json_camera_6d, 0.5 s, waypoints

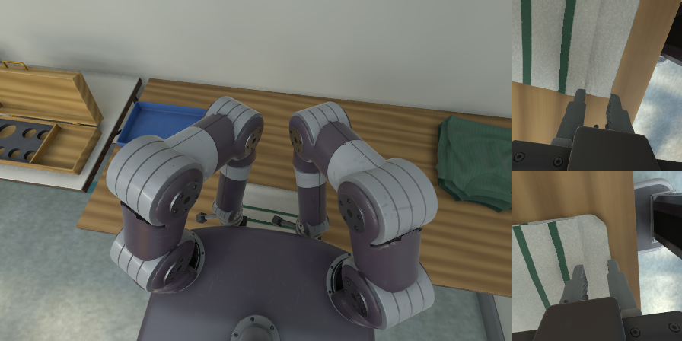R 144 234 822, 0 47 88, -16 87 -47, 28. L -72 197 845, 0 46 89, -16 88 -46, 28. Base. Head 8 62. Camera 880, 0 -47 -88
{"right": {"position": [0.144, 0.234, 0.822], "rotation": [0.988, 0.138, -0.075, -0.157, 0.870, -0.467], "gripper": 0.028}, "left": {"position": [-0.072, 0.197, 0.845], "rotation": [0.987, 0.138, -0.077, -0.158, 0.876, -0.455], "gripper": 0.028}, "base": [0.000, 0.000, 0.000], "head": [0.141, 1.082]}

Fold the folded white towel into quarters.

{"right": {"position": [0.144, 0.237, 0.819], "rotation": [0.988, 0.138, -0.071, -0.156, 0.870, -0.467], "gripper": 0.028}, "left": {"position": [-0.073, 0.200, 0.842], "rotation": [0.988, 0.132, -0.075, -0.152, 0.877, -0.456], "gripper": 0.029}, "base": [0.000, 0.000, 0.000], "head": [0.147, 1.081]}
